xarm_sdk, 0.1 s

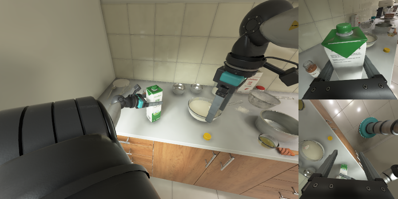R 373 156 1213, 0 1 -100, -100 -8 0, 70. L 390 468 1054, 95 -7 -31, -7 -100 0, 67. Camera 60 71 1462, 45 64 -62, 82 -57 0
right.set_servo_cartesian([373.1, 155.9, 1213.3, -179.8, 0.6, -85.5])
right.set_gripper_position(741)
left.set_servo_cartesian([390.4, 467.7, 1054.1, -179.6, -72.0, -4.5])
left.set_gripper_position(707)

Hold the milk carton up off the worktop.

right.set_servo_cartesian([372.3, 155.1, 1213.7, -179.7, 0.6, -85.5])
left.set_servo_cartesian([390.4, 467.7, 1076.1, -178.9, -72.3, -5.2])
left.set_gripper_position(595)
